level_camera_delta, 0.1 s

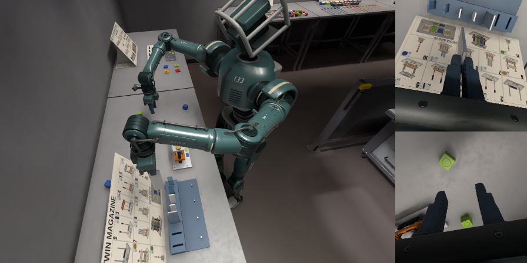R -271 749 862, 1 100 1, 7 -1 100, 40. L -161 576 342, 1 100 0, 18 0 -98, 4. Base. Camera 919, -1 74 67, 100 1 0

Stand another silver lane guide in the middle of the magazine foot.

R500500500 L485500557500500500496 B500500500
